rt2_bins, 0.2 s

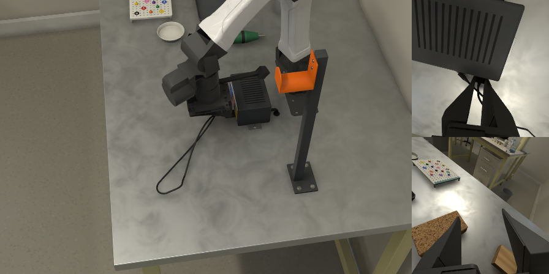R 289 -370 119, 80 48 -35, 60 -63 50, 75. L 253 388 37, -7 -14 -99, 0 99 -14, 17. Camera 419 1267 1118, -7 -60 -80, -99 15 -2

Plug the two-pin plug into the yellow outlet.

0 128 128 128 128 128 128 0 125 128 128 128 131 128 232
